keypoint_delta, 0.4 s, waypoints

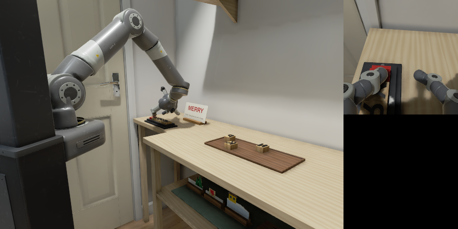R -80 256 1277, -44 60 66, 82 -2 57, 45, tips 0 -35 175, 30 125 157, 0 33 178, -30 124 158. Base. Camera 306, 0 20 98, 100 2 0

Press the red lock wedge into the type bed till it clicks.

R499499501500505497507502502t500499500i500499501m500499500r500501499 B500500500
